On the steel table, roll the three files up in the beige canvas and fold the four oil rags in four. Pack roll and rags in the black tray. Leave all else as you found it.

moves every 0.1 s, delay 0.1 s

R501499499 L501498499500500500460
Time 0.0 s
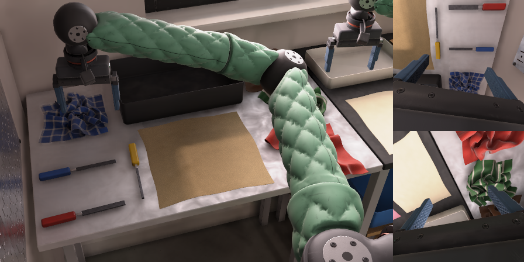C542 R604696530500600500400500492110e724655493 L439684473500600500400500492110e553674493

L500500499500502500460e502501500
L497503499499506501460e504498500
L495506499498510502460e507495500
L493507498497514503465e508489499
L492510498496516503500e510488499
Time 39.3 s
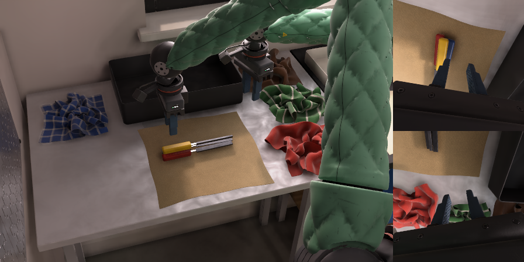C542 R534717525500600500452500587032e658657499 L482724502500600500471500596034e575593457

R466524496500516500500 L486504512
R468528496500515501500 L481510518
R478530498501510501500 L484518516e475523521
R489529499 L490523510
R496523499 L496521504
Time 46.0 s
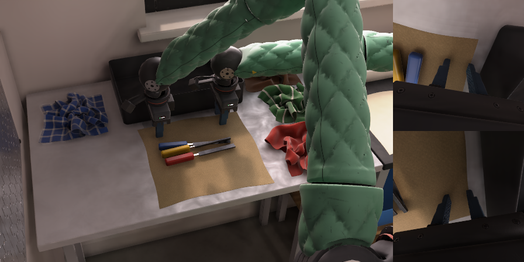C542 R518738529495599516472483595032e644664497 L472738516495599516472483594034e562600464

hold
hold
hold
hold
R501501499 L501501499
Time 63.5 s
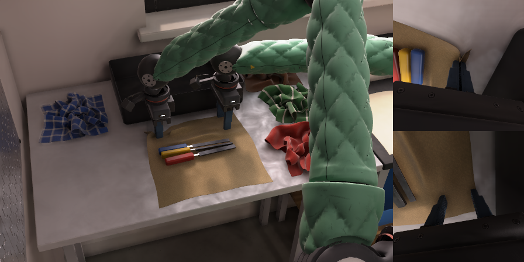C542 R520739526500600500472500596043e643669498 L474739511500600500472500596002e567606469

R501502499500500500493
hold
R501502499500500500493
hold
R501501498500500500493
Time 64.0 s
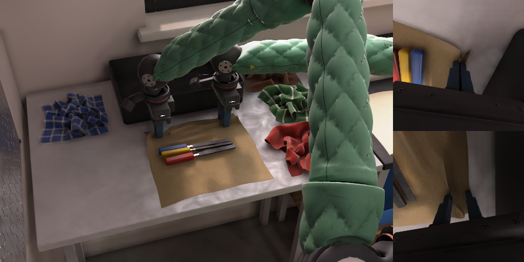C542 R520739526500600500472500596027e643669498 L474739511500600500472500596002e567606469

hold
R501502499500500500493
hold
R501502499500500500495
hold
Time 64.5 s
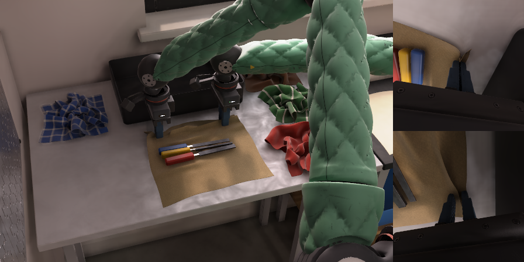C542 R520739526500600500472500596009e643669498 L474739511500600500472500596002e567606469

R501502499500500500497
hold
R501502499500500500497
hold
hold
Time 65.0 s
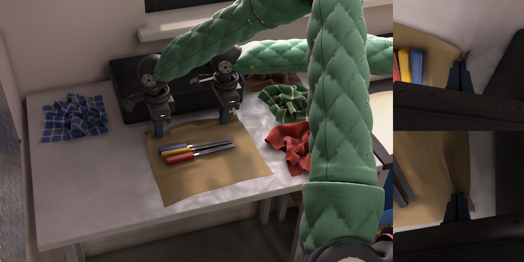C542 R520739526500600500472500596002e643669498 L474739511500600500472500596002e567606469

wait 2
R502497497502500501500 L501496498502500501500
R502492495504500502500 L502491496505500502500
R503484493507500502500 L503484493508500503500
R504479491510500503500 L504479490510500503500
R505478488511500504500 L505479488511500503500
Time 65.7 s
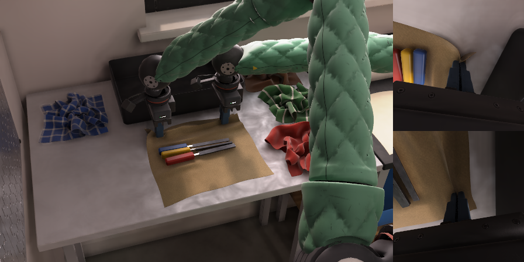C542 R521735524497600508472492596002e647663498 L474735510497600509472491596002e567598462

R505481486511500504500 L505481487512500503500
R505484486512500503500 L505484486513500504500e491479480
R505487486513500503500 L505486485513500504500e496484484
R505488485513500504500 L505488485513500504500e498488487
R506489485513500504500 L506489485513500504500e497490489
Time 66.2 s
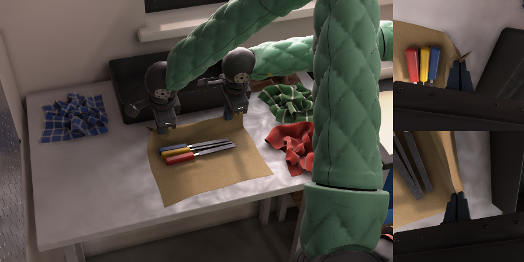C542 R523727517491595530473469591002e653651497 L476727503491595531474468591002e565584449

R506492483513500504500 L506492483514500504500e500495495
R506494483514500504500 L506494482514500504500e506503503
R506498483514500505500 L506498483514500504500e507509509
R506500484514500504500 L506501485513500504500e505512513
R506503484514500504500 L505503484514500504500e504516518
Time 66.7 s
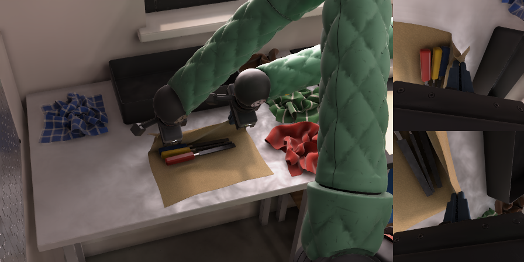C542 R526724508484583553476445580002e654642494 L479724494484583553477444580002e569582447

R505504484513500504500 L504504485514500504500e503521522
R505508485513500504500 L504506486514500505500e500524526
R505510486514500504500 L504508488514500505500e495526527
R504511488513500504500 L503509490513500504500
R503510490510500503500 L503508492511500503500
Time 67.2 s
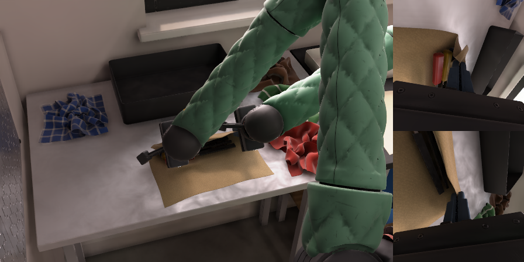C542 R528729501478566572481425563002e649640493 L481728487479566572482425563002e568593458

R503506493508501502500 L503505493508500502500
R503504494505500502500 L502503495505500502500
R502502496503500501500 L502501496503500501500
hold
hold
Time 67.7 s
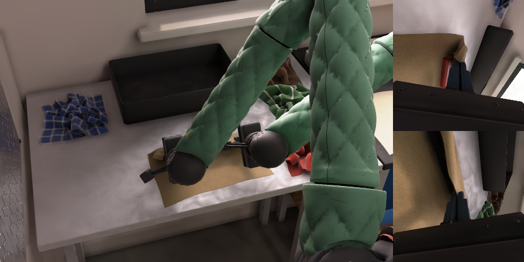C542 R528732498476558578484418555002e646641492 L482731485477557579484418555002e566597462

R501498500
hold
hold
hold
R503500494497500499500 L502499495497500499500
R504501489493500498500 L503500490493500498500e503495496
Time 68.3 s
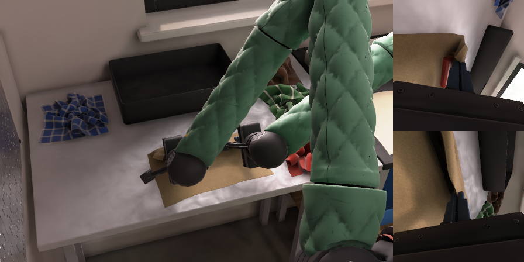C542 R528732498477558578483419556002e646641492 L482732485477558578484418555002e566597462

R505501487491500498500 L504499488491500498500e505492494
R505501487492500498500 L504499488491499498500e505494494
R503501491495500498500 L503499492
R501500496498500499500 L502499497498500499500
hold
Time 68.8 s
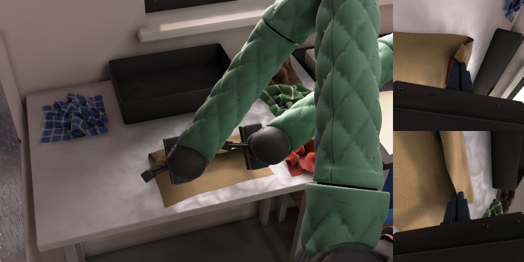C542 R530733493479568570481427565002e648642493 L483732480478568570481426565002e568593458

hold
hold
R501496500500500500522 L501497499500500500522
R501494500 L501496500
L501496500
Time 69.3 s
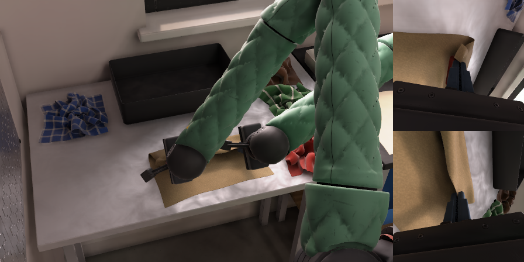C542 R530733494479568570480427565004e649642493 L483732480479568570480427565003e568592457

hold
hold
hold
hold
hold
R502496495497500500500 L502496495498500499500
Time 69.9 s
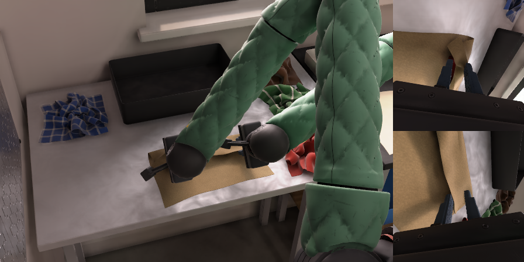C542 R530733494479568570480427565024e649642493 L483731480479568570480427565024e568592457

R504493491494500499500 L503494491494500498500
R505491487491500497500 L505491487491500498500
R505489486489500496500e508500502 L506490485488500497500e504482481
R504489487487500496500e508501502 L505489486487500496500
R503489490487500497500 L503489489487500496500
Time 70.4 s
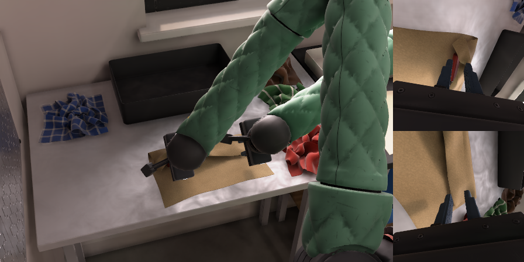C542 R532729489483579559478438575024e652640493 L485728475482579559477438575024e570583447

R503490493487500497500 L502490492486500496500
R503489495488500496500 L502490493486500496500
R503489494487500496500 L502490494487500496500
R502489493487500496500 L502490493488500496500
R502489495488500497500 L502490494489500497500e506501501
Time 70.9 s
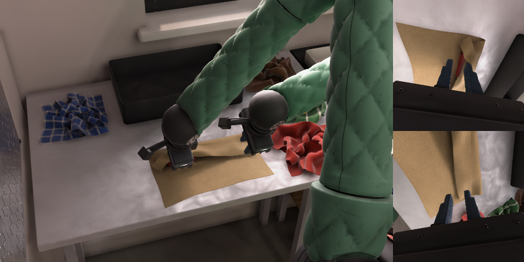C542 R533724485488592539474460588024e657643495 L485724471489592538474460588024e571574436

R502491496491500497500 L502492494490500498500e509506508
R502493496493500498500 L501494496493500498500e510510512
R502495497495500498500 L501496496495500498500e509512514
R502497499497500499500 L501497497497500499500e505510511
R501497499
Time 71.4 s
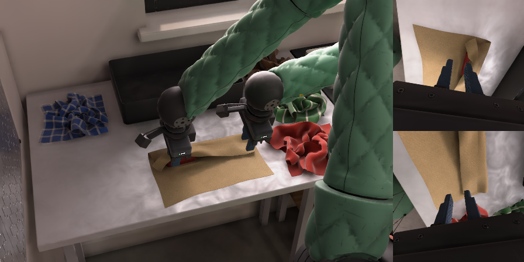C542 R533721484493597525473474593024e658645496 L486721469492597525472474592024e576576438

R501498498 L501498499
hold
hold
hold
R499500502499496499493 L502500503499501500493
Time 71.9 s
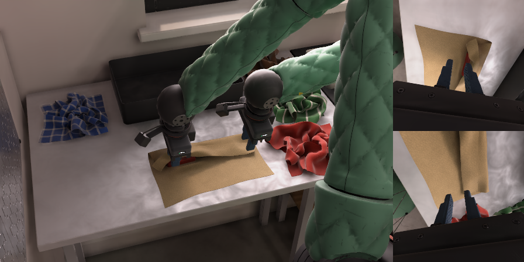C542 R533721483492597525473474593024e658645496 L485721469492597525472474593024e576576438

R497501504498492498500 L502501506497502499500
R495502506496488498493 L502502510495503499500
R494503508495485497500 L502503512494503499493
R493504509495484496496 L502503514494503499500e498513517
R493503509496484496500 L502503513494503499497e490507512
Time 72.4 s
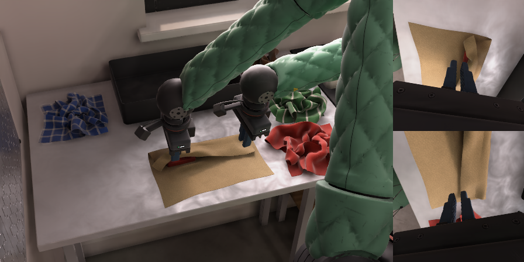C542 R530723487493598517454482587004e656650497 L486723474495598517476482595009e579581444

R492503508496483497497 L501502512495503498500e494511514
R493503507495483497500 L502503513494504498497e502519521
R494504509495484496500 L503503513494504499500
R493504510495484496500 L503503514494503499500
R492507509495483497500 L502505514495503499500
